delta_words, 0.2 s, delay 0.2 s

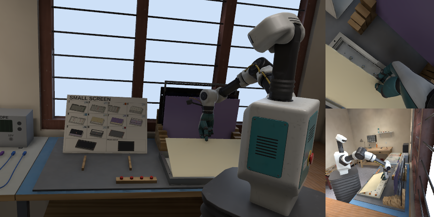R 260 487 1338, 14 65 -75, -11 76 64, 0, tips 16 41 123, 25 53 126, 6 54 126, -10 43 56, -22 42 51. Base. Camera 1433, 2 25 97, 100 -8 0

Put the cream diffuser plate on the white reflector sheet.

R left 3 down 66 away 16 tipaway 1t502513495i497491497m500493497r500500500l501499501 B500500500
